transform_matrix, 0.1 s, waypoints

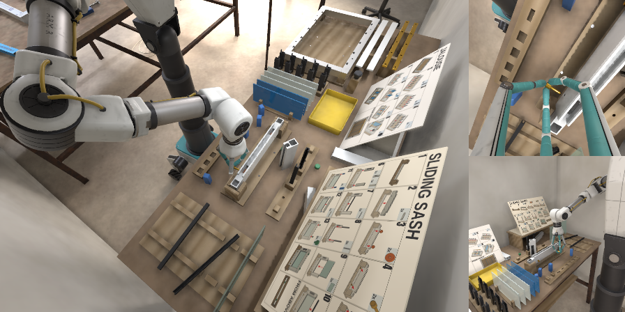R 418 -239 855, -11 1 -99, 99 -6 -11, 8, tips 0 -8 198, 10 4 199, -11 4 199. Base. Camera 668 -544 1590, -31 40 -86, 86 51 -7
matrix: 0.057 0.992 -0.113 0.418 0.998 -0.056 0.010 -0.239 0.004 -0.114 -0.994 0.855; gripper: 0.008; thumb: 0.000 -0.008 0.198; index: 0.010 0.004 0.199; middle: -0.011 0.004 0.199
base: 0.000 0.000 0.000

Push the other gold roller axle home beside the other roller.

matrix: 0.057 0.992 -0.110 0.418 0.998 -0.056 0.008 -0.239 0.002 -0.111 -0.994 0.856; gripper: 0.000; thumb: 0.000 -0.007 0.198; index: 0.004 0.003 0.197; middle: -0.005 0.003 0.197
base: 0.001 0.000 0.000
